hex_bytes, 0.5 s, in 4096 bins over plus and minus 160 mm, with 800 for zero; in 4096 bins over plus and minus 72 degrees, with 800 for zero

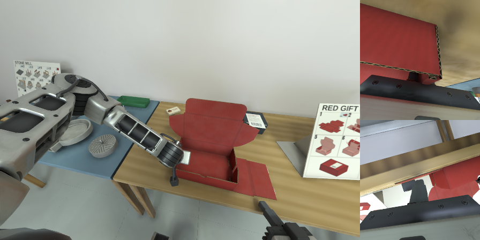R 277 473 120, -6 40 91, -99 -11 -1, 0. L -7 475 313, 10 85 52, -97 -2 22, 10. Base. Camera 1260, 0 64 77, 100 0 0

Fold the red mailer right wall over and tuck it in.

7D37D78C8800800800FF280181B8028DC809769FFF800800800
